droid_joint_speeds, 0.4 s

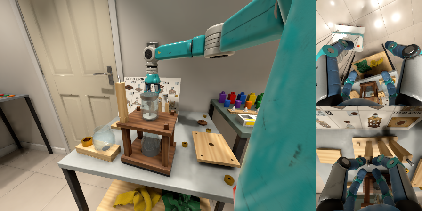R joints 64 69 -62 69 -91 85 30, 530 -490 177, 1 0 -100, -95 30 -1, 20, tips 0 -16 123, 16 0 123, 0 17 123, -16 0 123. L joints 97 94 -66 131 -60 96 111, 307 319 378, 0 0 -100, 63 77 0, 77, tips 0 45 123, 45 0 123, 0 -46 123, -46 0 123. Torso joints 440. Base. Head -50 20. Camera 137 -71 334, 61 -72 -34, -77 -64 0

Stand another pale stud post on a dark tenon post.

[-0.04, -0.03, -0.01, -0.03, -0.02, -0.06, -0.01, 0.84, 0.000, 0.000, 0.000, 0.000, 0.000, 0.000, 0.000, 0.000, 0.000, 0.000, 0.000, 0.000, 0.00, 0.00, 0.00, 0.00, 0.00, 0.00, 0.00, 0.38, 0.000, 0.000, 0.000, 0.000, 0.000, 0.000, 0.000, 0.000, 0.000, 0.000, 0.000, 0.000, 0.000, 0.000, 0.000, 0.000, 0.00, 0.00]
